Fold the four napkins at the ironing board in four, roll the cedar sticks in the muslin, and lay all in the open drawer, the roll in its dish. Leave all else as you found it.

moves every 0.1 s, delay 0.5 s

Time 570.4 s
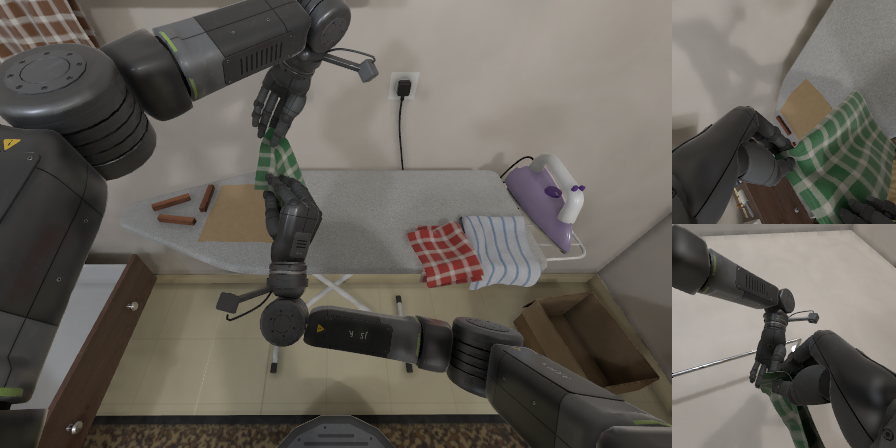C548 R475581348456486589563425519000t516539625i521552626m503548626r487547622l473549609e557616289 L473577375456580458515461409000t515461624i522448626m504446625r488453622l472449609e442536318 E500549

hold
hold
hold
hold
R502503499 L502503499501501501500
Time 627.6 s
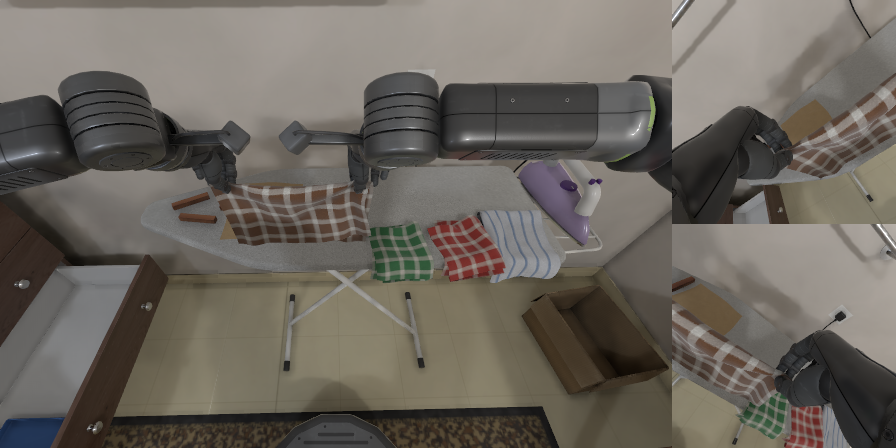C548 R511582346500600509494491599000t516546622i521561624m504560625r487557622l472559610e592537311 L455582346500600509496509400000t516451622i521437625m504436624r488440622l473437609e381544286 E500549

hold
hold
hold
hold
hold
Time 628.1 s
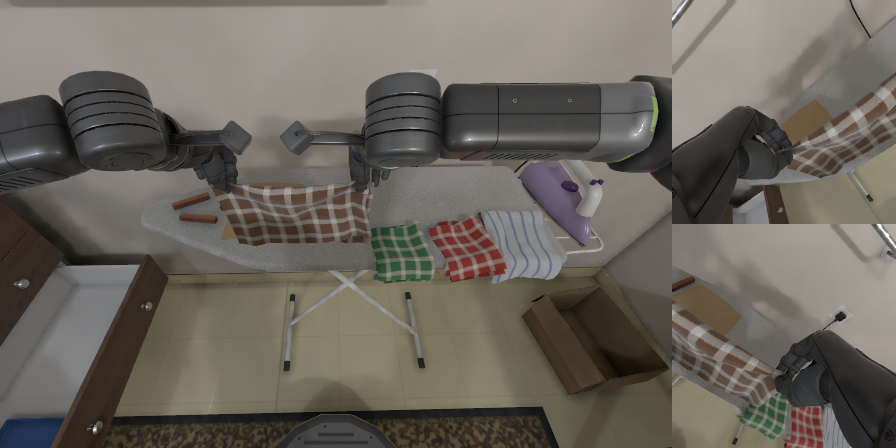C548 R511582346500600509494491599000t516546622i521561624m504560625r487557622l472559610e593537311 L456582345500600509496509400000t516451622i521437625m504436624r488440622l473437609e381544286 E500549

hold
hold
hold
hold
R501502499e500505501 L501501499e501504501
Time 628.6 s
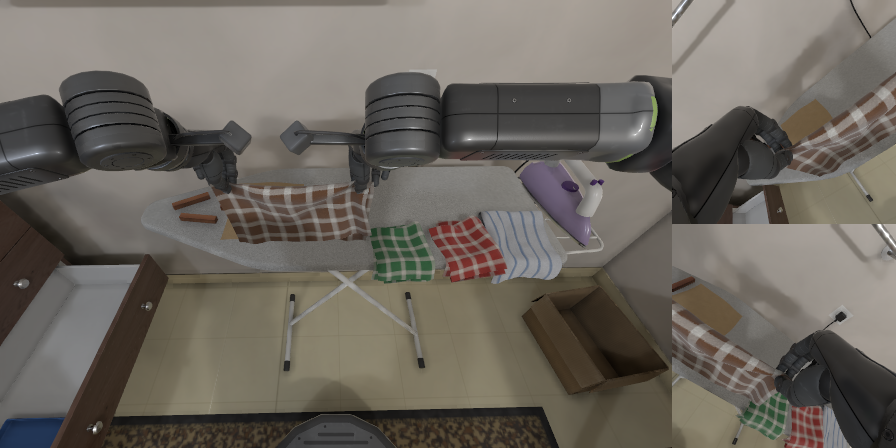C548 R511582346500600509494491599000t516546622i521561624m504560625r487557622l472559610e593537311 L456582345500600509496509400000t516451622i521437625m504436624r488440622l473437609e381544286 E500549

R501507499e499530504 L501507499e501524505
R501516499e496556507 L501516499e504546507
R501525499e493570507 L501525499e506559509
R501526499e491568506 L501525499e507558508
R501521499e488561505 L501521499e508552508
R501514498e486552503 L501514498e510543508
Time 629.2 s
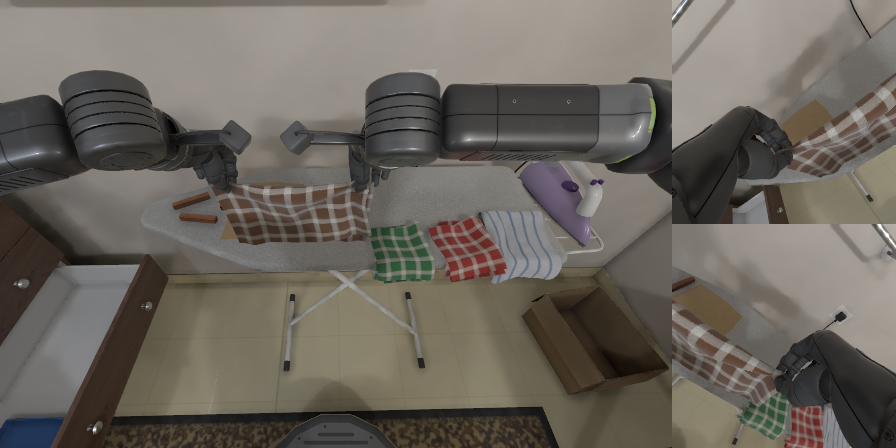C548 R511582346500600509494491599000t516546622i521561624m504560625r487557622l472559610e593538311 L456581345500600509496509400000t516451622i521437625m504436624r488440622l473437609e381544286 E500549

Re488532502 Le509526506
R501499499 L501499499
R501501499
hold
hold
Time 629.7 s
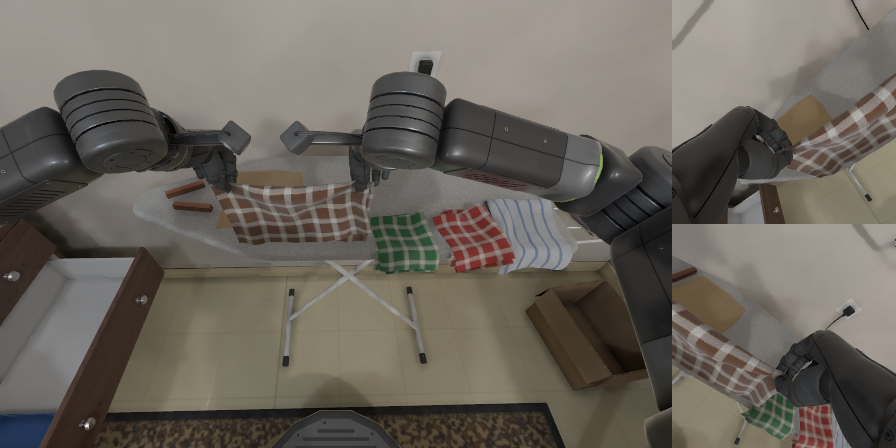C549 R511582345500600509494491599000t516546622i521561624m504560625r487557622l472559610e590558313 L456582344500600508496508400000t516451622i521437625m504436624r488440622l473437609e384560289 E500549

hold
R502505497 L502505497
R503510494499500500500e505498498 L503510494499500500500
R504516492498500500500e509495497 L505516492498500500500
R505520492497500500500e511491497 L506520492497500500500
R505524493496500500500e513495496 L506524493497500500500
R505525495496500500500e510500496 L506526495496500500500
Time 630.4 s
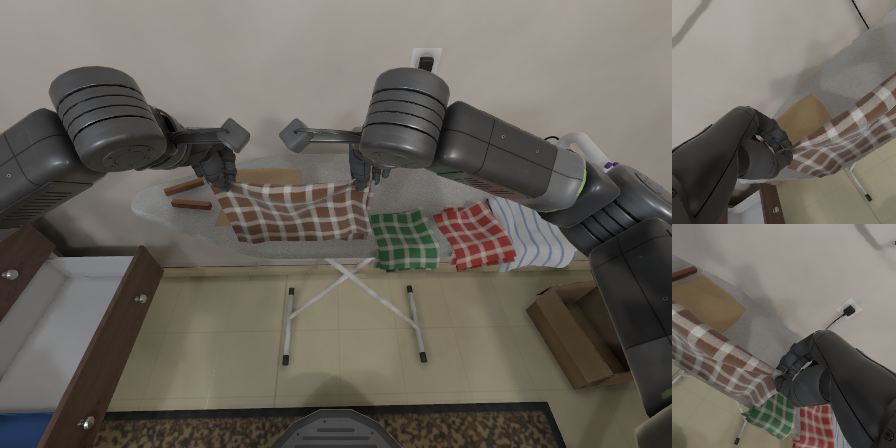C549 R511581345500600509494491599000t516546622i521561624m504560625r487557622l472559610e587566313 L456581344500600509496509400000t516451622i521437625m504436624r488440622l473437609e386566290 E500549

R504525496496500500500 L504525497497500500500
R503525498496500500500 L503525498496500501500
R502524502496500500500 L502523501496500501500
R501524505496500500500 L502523505496500500500
R501524511496500500500 L500522511496500500500
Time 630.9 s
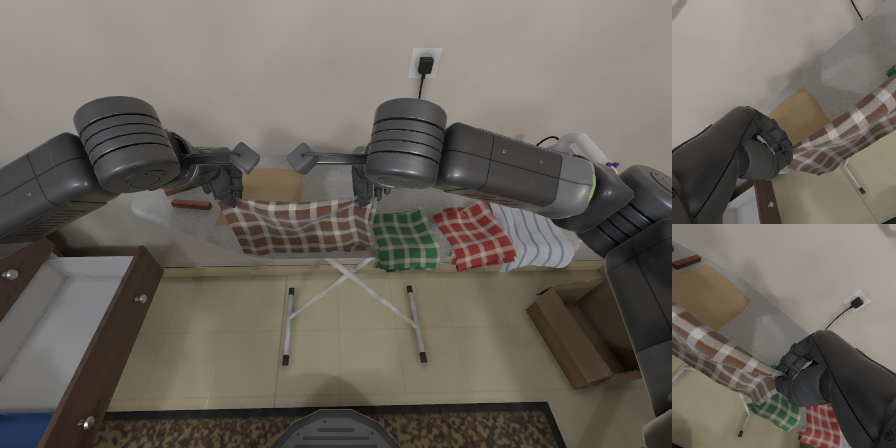C549 R513589342500600505494495600000t516546622i521561624m504560625r487557622l472559610e591565312 L457589341500600505496505400000t516451622i521437625m504436624r488440622l473437609e386569289 E500549

R501523516496500500500 L500522516496500500500
R501521519496500500500 L500520519496500500500
R500519520496500500500 L501519520496500500500
R500516521496500500500 L500515522495500500500
R500514522495500500500 L501513523495500500500
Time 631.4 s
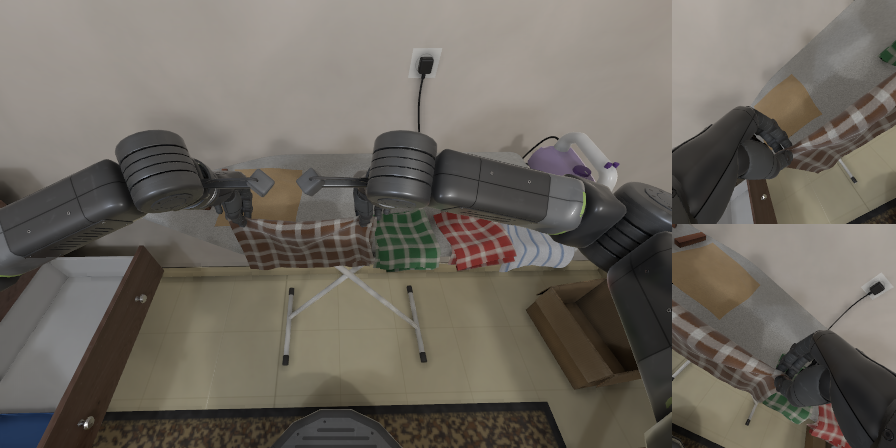C549 R514601342500600498494502600000t516546622i521561624m504560625r487557622l472559610e593570310 L459601341500600498496498400000t516451622i521437625m504436624r488440622l473437609e387574289 E500549

R501512524495500500500 L500512524496500501500
R500511524496500500500 L501512524496500501500
R501511523496500500500 L501512524496500500500
R500513522495500500500 L500513523495500500500
R501515520495500500500 L500515520495500500500
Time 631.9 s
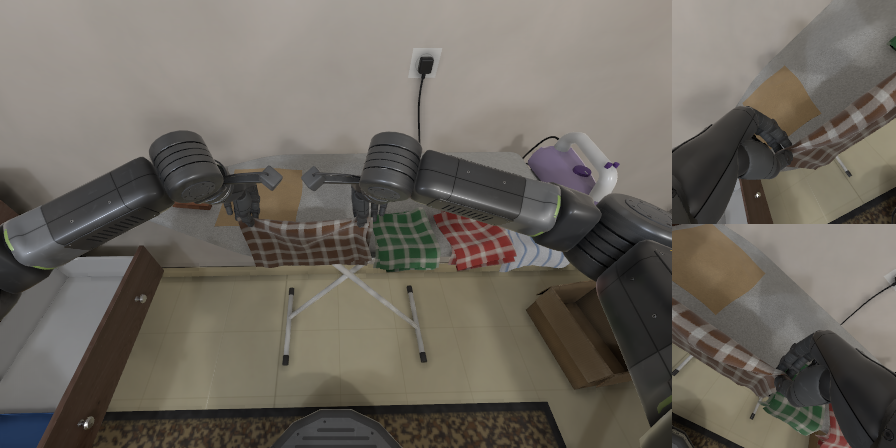C549 R514611351501599490494510599000t516546622i521561624m504560625r487557622l472559610e591574309 L459611351500599490496490401000t516451622i521437625m504436624r488440622l473437609e391578291 E500549

R500517517495500499500 L501517517495500501500
R501520515494500499500 L501521515494500501500
R500522513493500500500 L500523514493500501500
R501522512493500500500 L500523512493500500500
R501520510493500500500 L501520509493500500500
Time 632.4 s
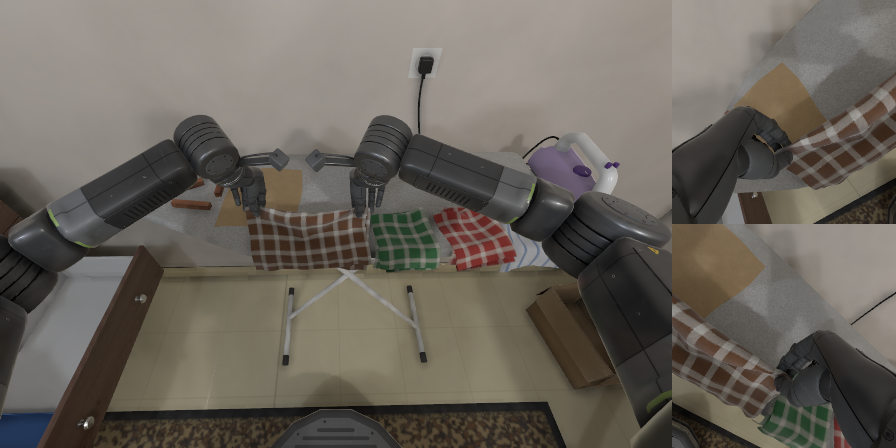C549 R514617363501598481494519598000t516546622i521561624m504560625r487557622l472559610e585575311 L458617363499598481496481402000t516451622i521437625m504436624r488440622l473437609e398579297 E500549

R500516506494500500500 L501515506494500500500
R500512504496500500500 L500510504496500501500
L500506502
R501503500
hold
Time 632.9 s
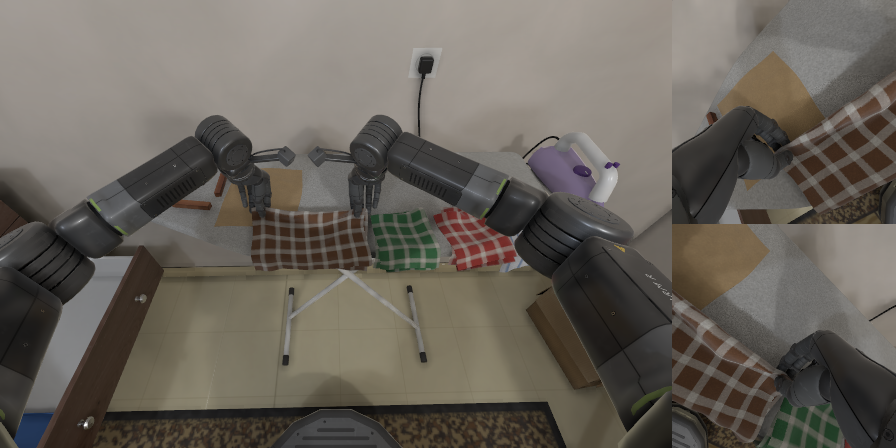C549 R514627371502595469494531595000t516546622i521561624m504560625r487557622l472559610e577577313 L458627371499595469496469405000t516451622i521437625m504436624r488440622l473437609e407581302 E500549

R501501499
hold
hold
hold
R502500499 L502500499
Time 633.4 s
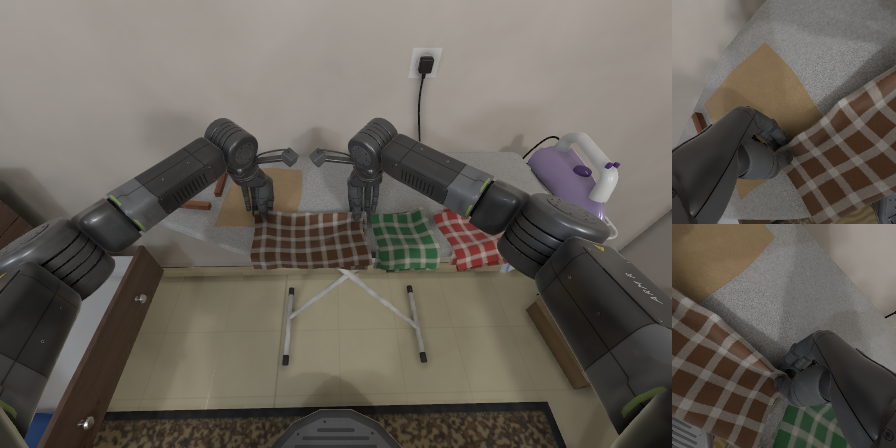C549 R514632373502593463493537593000t516546622i521561624m504560625r487557622l472559610e573578314 L458632373498593463496463407000t516451622i521437625m504436624r488440622l473437609e411582304 E500549

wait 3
R501501500499500500500
R501500500t500496501i500501500m500502500r500503500l500503500
R500499500t499486502i500505501m500506500r500509500l500507500
R500499500t499480502i500507501m500509500r500509500l500510500
R500499500t499483501r500510500l500510500
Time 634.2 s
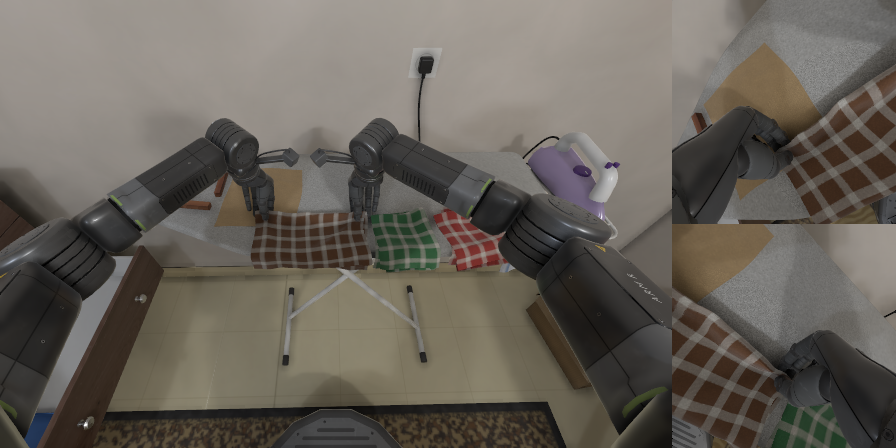C549 R514632373502593463494537593000t516546622i521561624m504560625r487557622l472559610e573578314 L459632373498593463496463407000t516451622i521437625m504436624r488440622l473437609e411582304 E500549

R501499500500501499500i500504500
R500499500t500496500
R500499500500500500500
hold
hold
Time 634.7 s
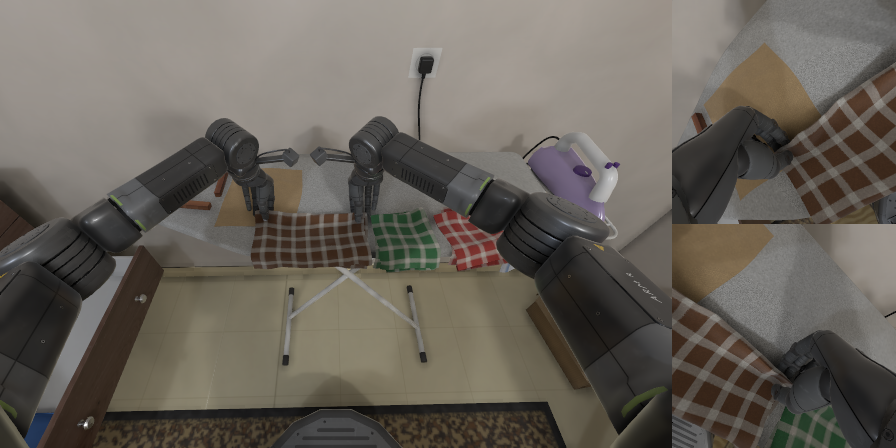C549 R514632374502593462494538592020t515531624i521566625m504566625r487565622l473567610e572578314 L459632373498593463496463407000t516451622i521437625m504436624r488440622l473437609e411582304 E500549

hold
R501495500502500500500t500497500i500503500m500503500r500503500l500503500
R501489500504500500500t500494500i500506500m500506500r500506500l500506500
R501483500506500500500
R501480499508499501500
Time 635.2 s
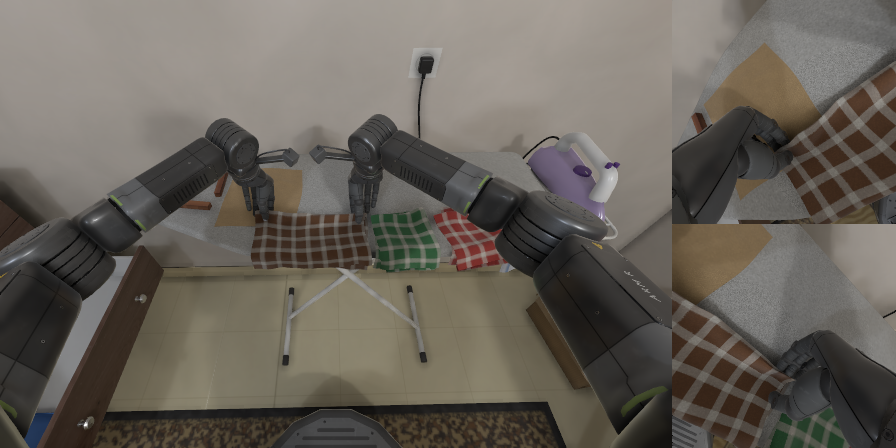C549 R514631374503592462494538592029t515525624i521569625m504569625r487569622l473571610e572577314 L459632373498593463496463407000t516451622i521437625m504436624r488440622l473437609e411582304 E500549

R501478496510498501500
R501479494512498501500
R500480491513497502500
R500482488513497502500
R500484485512497502500e520495494
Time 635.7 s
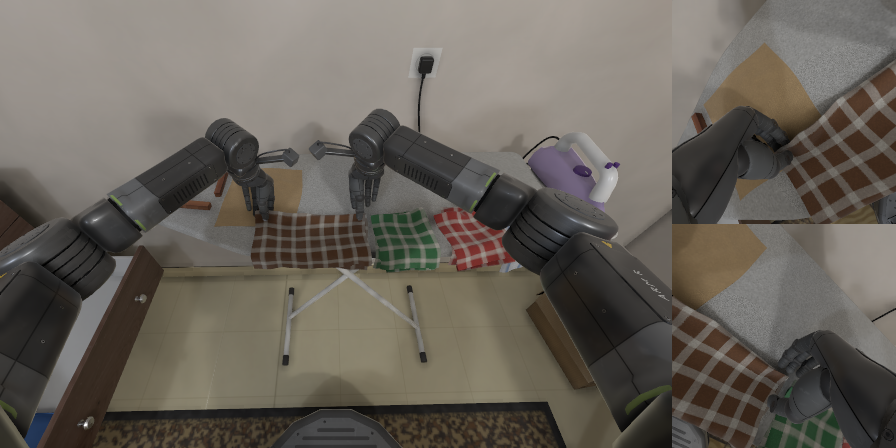C549 R514626374503595468494532594040t515520624i521574625m504574625r487575622l473577610e574576314 L459632373498593463496463407000t516451622i521437625m504436624r488440622l473437609e411582304 E500549

R499487482512497501500
R499490482512498501500
R498494481510498501500
R499496484508498501500
R499498488506498501500
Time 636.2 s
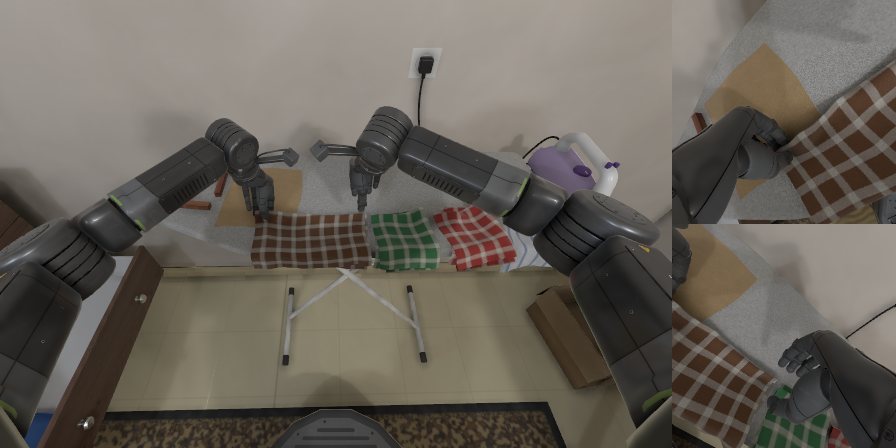C549 R514616372501599489489511599041t515519624i521575625m504575625r487575622l473577610e583575312 L459632373498593463496463407000t516451622i521437625m504436624r488440622l473437609e411582304 E500549

R500500493
R500501497
hold
hold
hold
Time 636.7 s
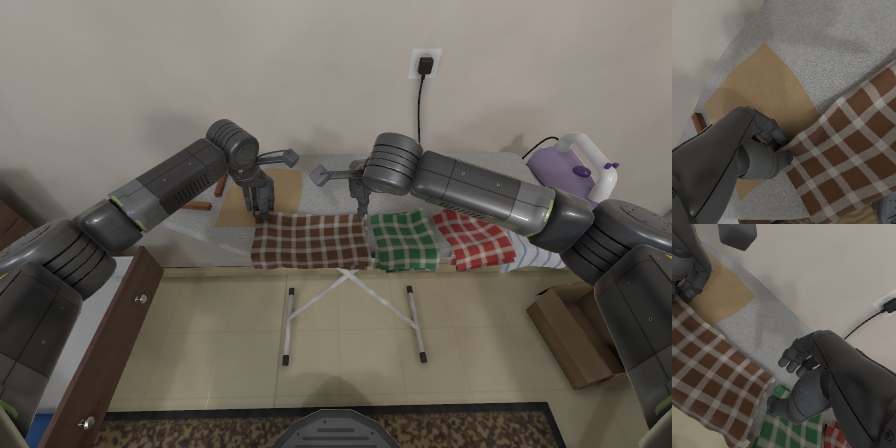C549 R513612364499600507485493599041t515519624i521575625m504575625r487575622l473577610e591576309 L459632373498593463496463407000t516451622i521437625m504436624r488440622l473437609e411582305 E500549

R499501495502500500500t500497500i500502500m500503500r500503500l500503500
R499501492505499501500t500492500i500508500m500508500r500508500l500507500
R498501487508497502500t500486500i500513500m500514500r500513500l500511500
R496501484511496502500t500483500i500517500m500517500r500517500l500513498
R493502481513496503500i500513500l500509498
R491502479514496503500l500507497
R490502479514495503500e506510492
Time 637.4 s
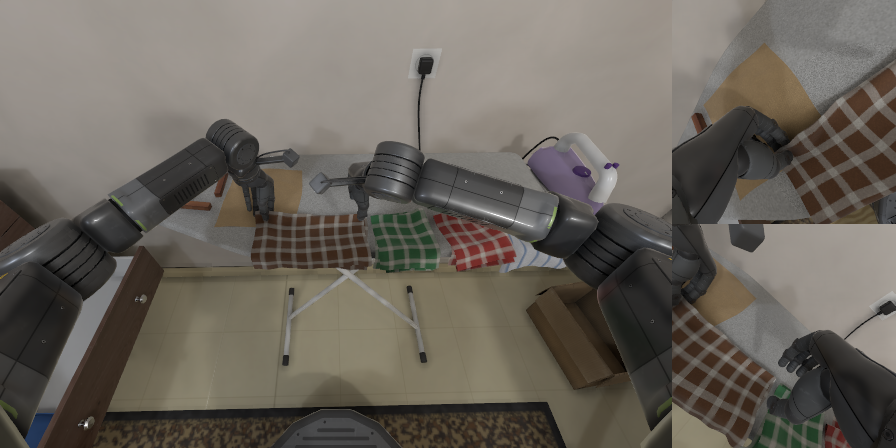C549 R513612362498599510484490598043t515518624i521576625m504576625r487577622l473579610e592577308 L459632373498593463496463407000t516451622i521437625m504436624r488440622l473437609e411582304 E500549

R489502479514495503500e505510493
R488502480514495504500e502512493
R487502481514495504500
R487502482515495504500
R486503482514496504500
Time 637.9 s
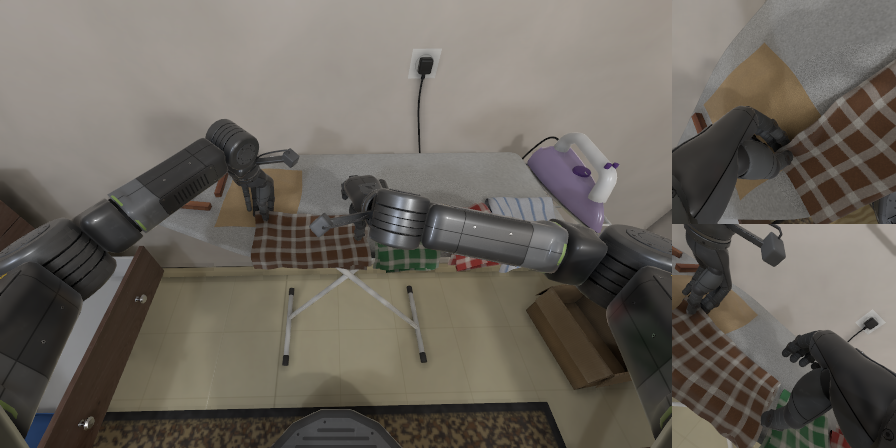C549 R510612355493595530479469593080t514500624i521595625m504594625r487595622l473593608e596582304 L459632373498593463496463407000t516451622i521437625m504436624r488440622l473437609e411582305 E500549

R485505482514496504500
R483507482514497505500
R481512482515497506500e489521491
R479515482514497506500
R477518482514497506500
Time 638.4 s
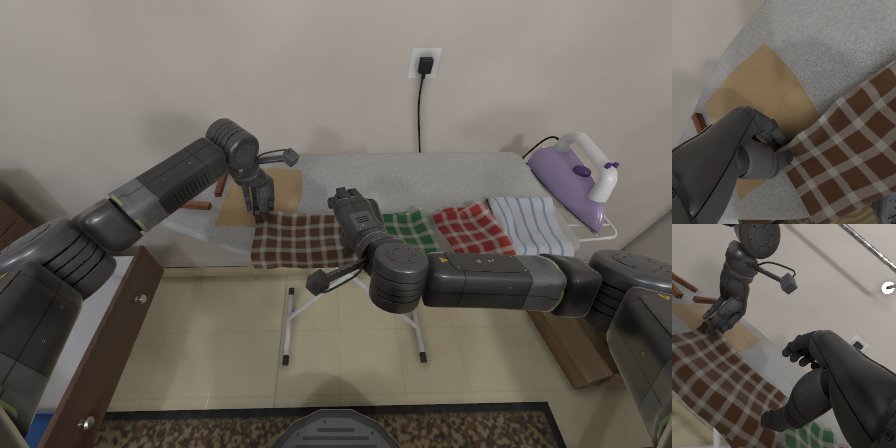C549 R503612347483584552474445580081t514499624i521595625m504595625r487595622l473593608e597589299 L459632373498593463496463407000t516451622i521437625m504436624r488440622l473437609e411582305 E500549

R476520483514497506500
R474523485515496506500
R473523487515496505500e476519493
R473524490515497505500e472516496
R473526493514497506500e469515496
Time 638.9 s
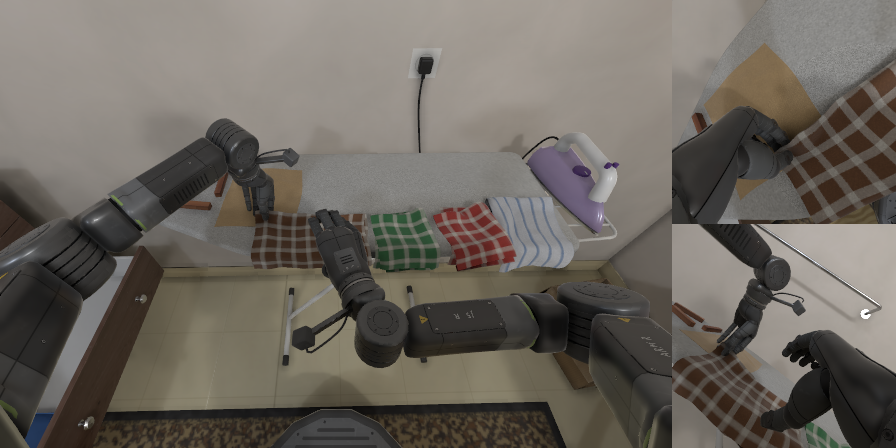C549 R493616338473567569476426563081t514499624i521595625m504595625r487595622l473593608e593600294 L459632373498593463496463407000t516451622i521437625m504436624r488440622l473437609e411582305 E500549

R472528497513498506500e465515495
R471530500512499505500e460514494
R471531504511499505500e457512494
R473531507509500504500e456509493
R479527508507500503500
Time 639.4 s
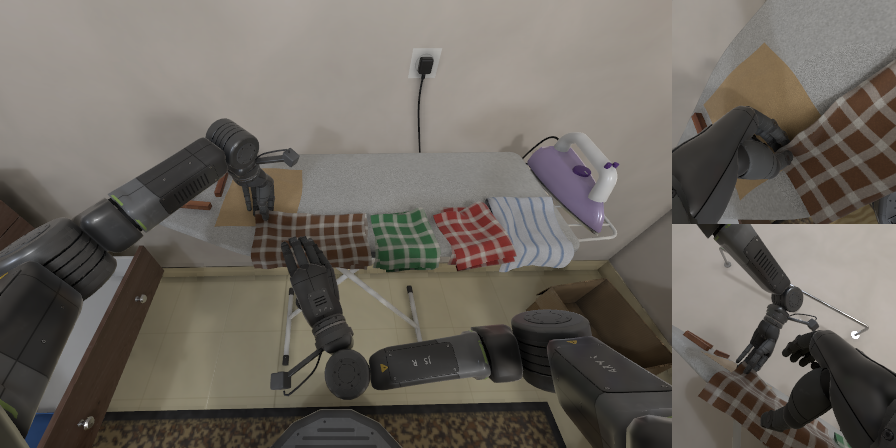C549 R479626333463544582482410540081t514499624i521595625m504595625r487595622l473593608e581611289 L459632373498593463496463407000t516451622i521437625m504436624r488440622l473437609e411582305 E500549

R485520506505500502500
R493512504
hold
hold
hold
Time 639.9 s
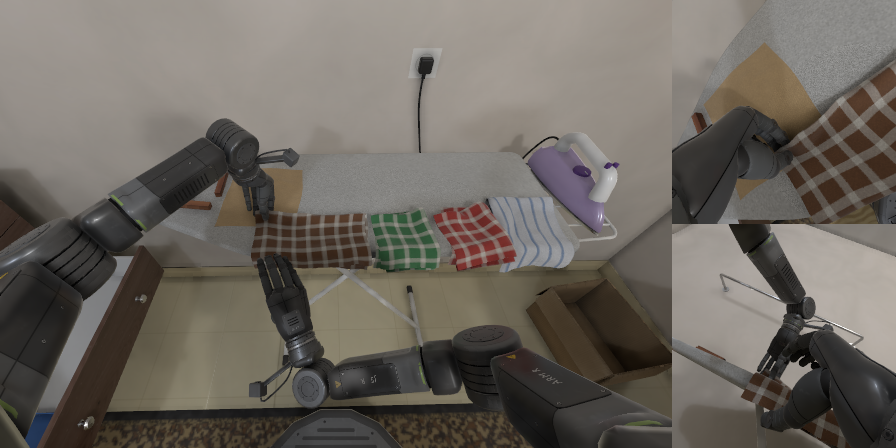C549 R465640334458524588489403522081t514499624i521595625m504595625r487595622l473593608e560618285 L459632373498593463496463407000t516451622i521437625m504436624r488440622l473437609e412582305 E500549

hold
hold
R500501501
R499501504
R498500507
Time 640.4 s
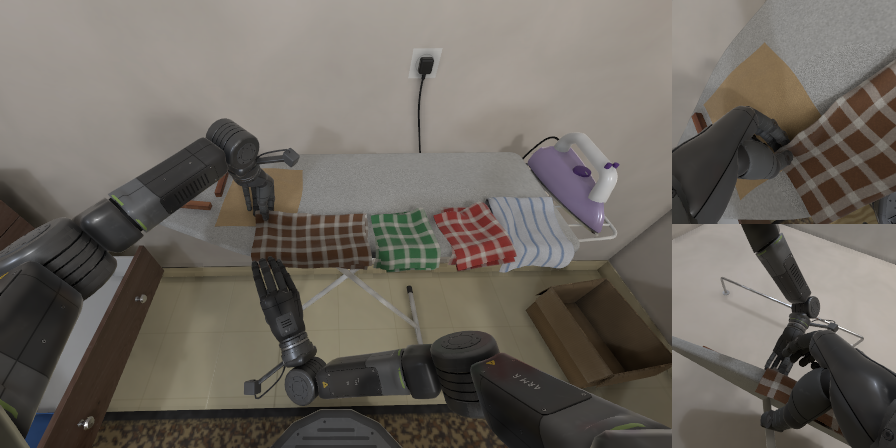C549 R462644336458521588491402519081t514499624i521595625m504595625r487595622l473593608e552620283 L459632373498593463496463407000t516451622i521437625m504436624r488440622l473437609e412582305 E500549

R497500509
R497500511
R497500512
R499499512500500501500e497500499
R500500512e498501498
R501501514e498502497
R500500515e497501498
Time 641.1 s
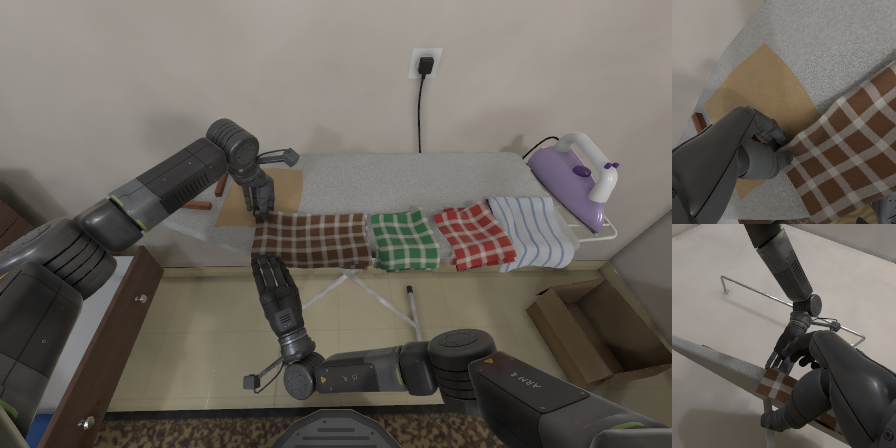C549 R461644339458521588491402519081t514499624i521595625m504595625r487595622l473593608e551619284 L459632373498593463496463407000t516451622i521437625m504436624r488440622l473437609e412582305 E500549

R500501516e497501497
R500500515e496501498
R501501513
R501500510
R501498507
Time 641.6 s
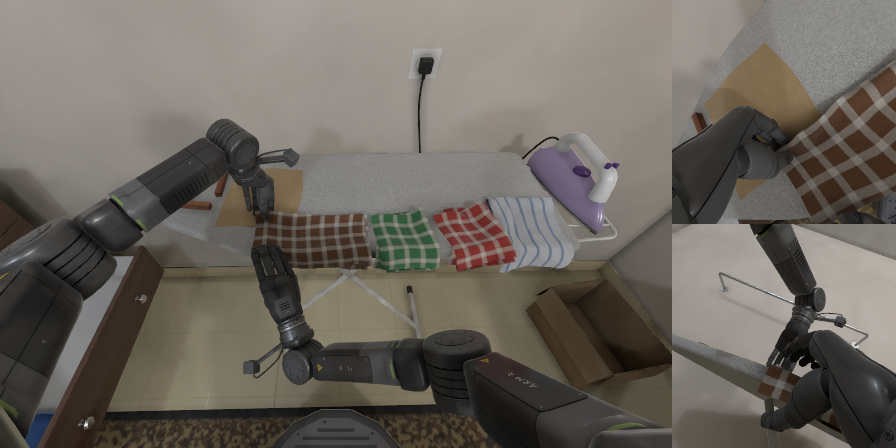C549 R460643345458521588491402519081t514499624i521595625m504595625r487595622l473593608e548619284 L459632373498593463496463407000t516451622i521437625m504436624r488440622l473437609e412582305 E500549

R501494504
R501490502
R501486500
R501487496
R501490492
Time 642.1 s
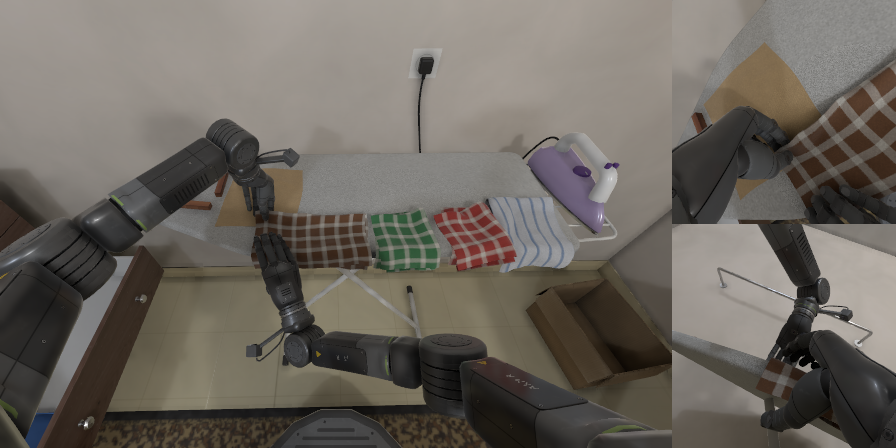C549 R460643353458521588491402519081t514499624i521595625m504595625r487595622l473593608e546619283 L459632373498593463496463407000t516451622i521437625m504436624r488440622l473437609e412582305 E500549

R501493489
R501493489
R500492490
R501491493
R501492496t501500500
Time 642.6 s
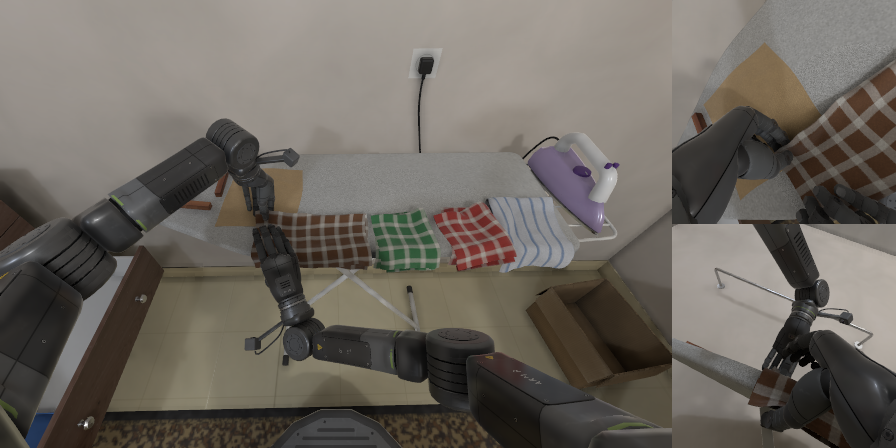C549 R460638354458521588491402519081t514499624i521595625m504595625r487595622l473593608e549618285 L459632373498593463496463407000t516451622i521437625m504436624r488440622l473437609e412582305 E500549

R501494498
hold
hold
hold
hold
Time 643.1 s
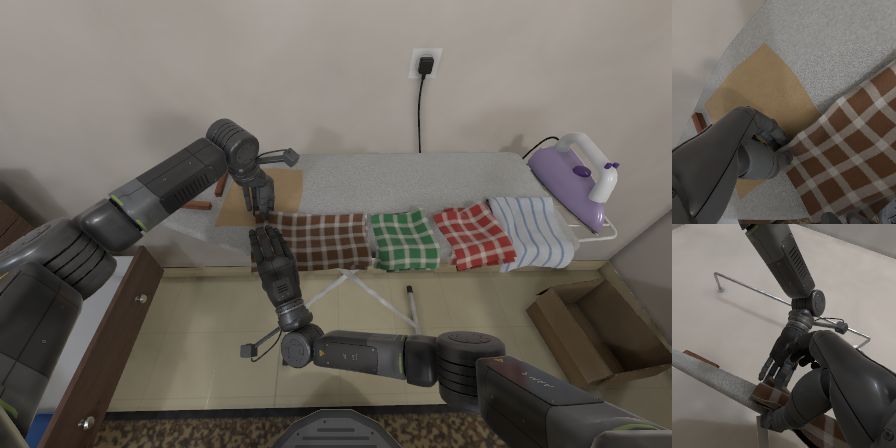C549 R460634349458521588491402519081t515499624i521595625m504595625r487595622l473593608e553619284 L459632373498593463496463407000t516451622i521437625m504436624r488440622l473437609e412582305 E500549

Rt500502500i500499500m500499500r500499500l499498501
Rt500506500i500495500m500495500r500495500l499494501
hold
R500501498t500506500i500495500m500495500r500495500l500495500
Rt500505500i500495500m500495500r500495500l500495500
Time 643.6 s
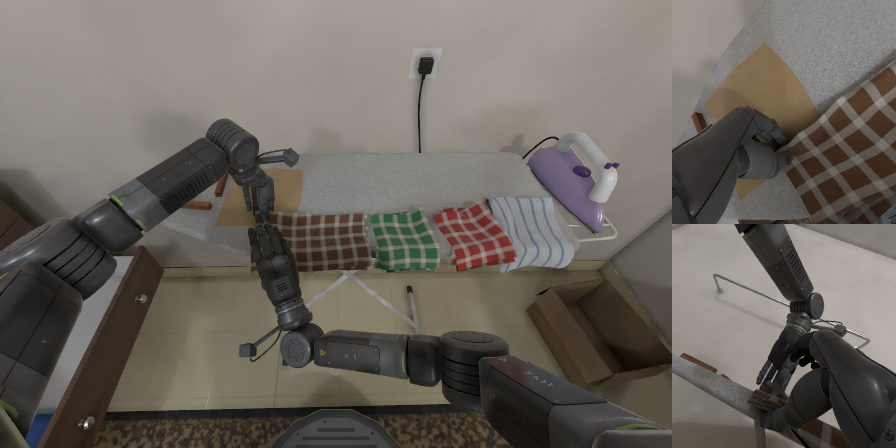C549 R460632349458521588491402519081t515499624i521595625m504595625r487595622l473593608e554619284 L459632373498593463496463407000t516451622i521437625m504436624r488440622l473437609e412582305 E500549

Rt500505500i500495500m500495500r500495500l500494500
Rt500505500i500495500m500495500r500495500l500494500
Rt500505500i500495500m500495500r500495500l500494500
Rt500505500i500495500m500495500r500495500l500494500
Rt500505500i500495500m500495500r500495500l500494500
Rt499505500i500495500m500495500r500495500l500495500
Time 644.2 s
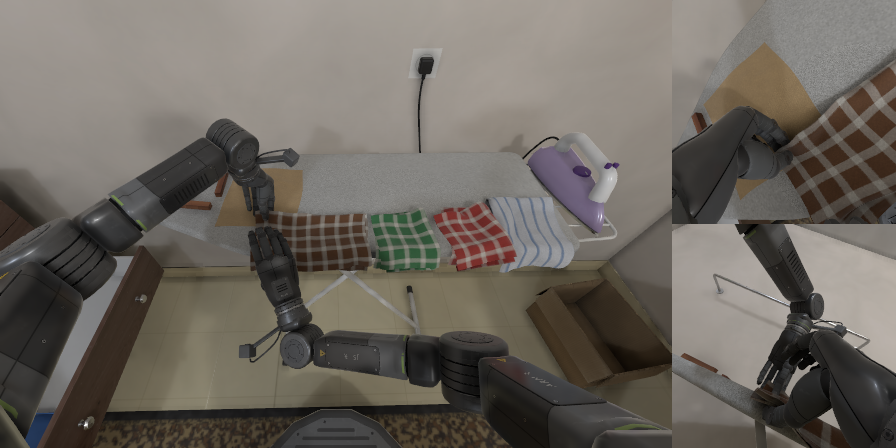C549 R460632349458521588491402519066t515506624i521588625m504587625r487588622l473584609e554619284 L459632373498593463496463407000t516451622i521437625m504436624r488440622l473437609e412582305 E500549

Ri500495500m500495500r500495500l500495500
Rt499504500i500495500m500495500r500495500l500495500
Rt499505500i500495500m500495500r500495500l500495500
Ri500495500m500495500r500495500l500495500
Rt499505500i500495500m500495500r500495500l500495500
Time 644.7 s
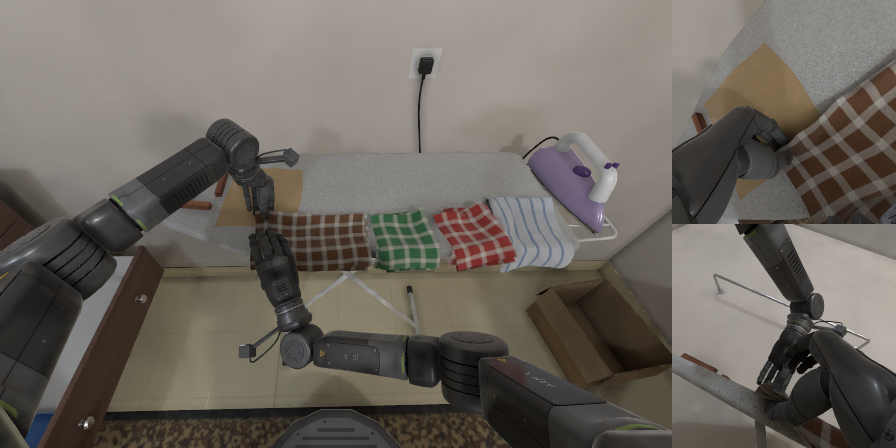C549 R460632349458521588491402519052t516513624i521580625m504580625r487580622l473574609e554619284 L459632373498593463496463407000t516451622i521437625m504436624r488440622l473437609e412582305 E500549

Rt499506500i500495500m500496500r500495500l500495500
Ri500495500m500496500r500495500l500496500
Rt499507500i500495500m500496500r500495500l500496500
R501500501t499507499i500495500m500496500r500495500l500496500
Rt499508499i500495500m500496500r500495500l500496500
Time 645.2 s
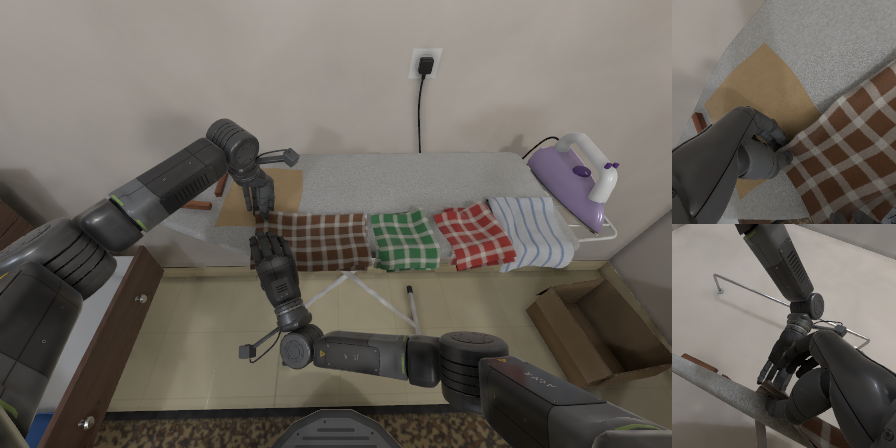C549 R460632348458521588491402519041t516516625i521572625m504572625r487573622l473567609e554619284 L459632373498593463496463407000t516451622i521437625m504436624r488440622l473437609e412582305 E500549

Rt499508499i500495500m500496500r500495500l500496500
Ri500495500m500496500r500495500l500496500
Rt499507500i500495500m500495500r500495500l500495500
Rt498507500i500495500m500495500r500495500l500495500
Rt498508500i500495500m500495500r500495500l500495500
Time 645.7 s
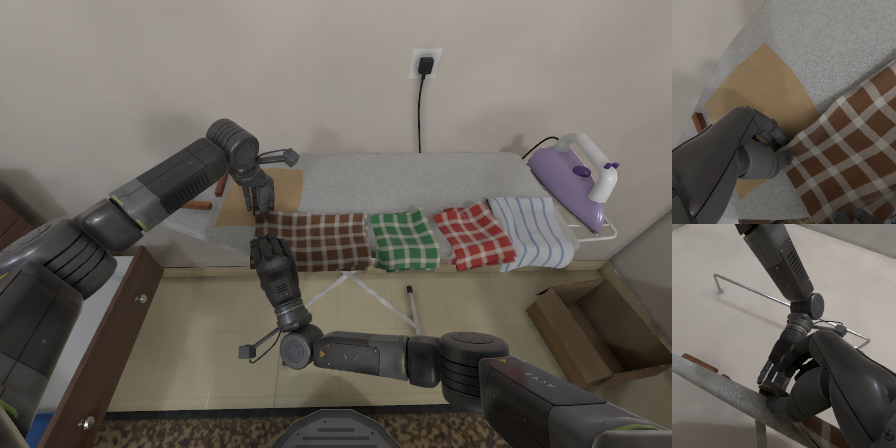C549 R460632348458521588491402519031t516520625i521565625m504566625r487565622l473560609e554619284 L459632373498593463496463407000t516451622i521437625m504436624r488440622l473437609e412582305 E500549

Rt498510499i500494500m500495500r500495500l500495500
Rt498511499i500494500m500495500r500494500
Rt498511499i500494500m500495500r500494500
Rt498511499i500494499m500495500r500494500
Rt499510499i500495498m500495500r500495500
